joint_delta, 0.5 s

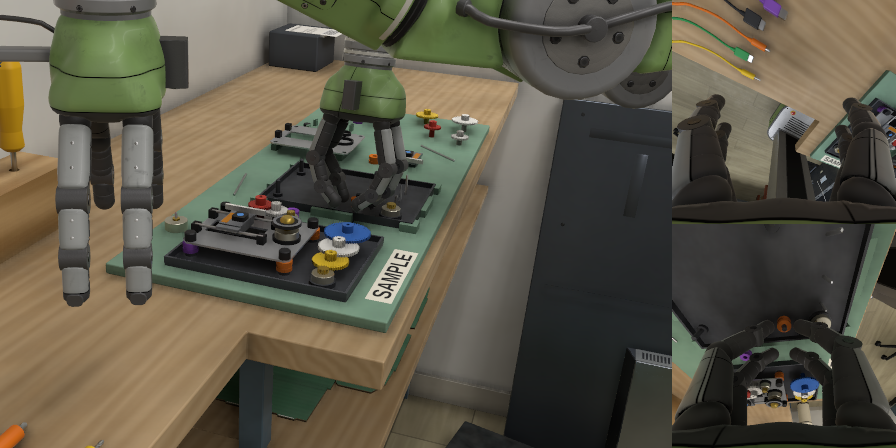R joints -25 -18 50 80 137 138 -24, 408 5 38, -1 18 -98, -100 0 1, 21, tips 18 -18 147, 18 19 147, -18 14 146, -18 -15 146. L joints 30 -19 88 45 116 153 -153, 434 404 143, 0 0 -100, 51 -86 0, 126, tips 18 74 147, 18 -74 147, -18 -74 147, -18 74 147. Torso joints 740. Base. Camera 120 814 374, 32 -86 -40, -92 -38 6

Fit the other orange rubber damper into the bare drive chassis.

R517481554488475554417502t500499500i500501500m500505501r500495500 B500500500
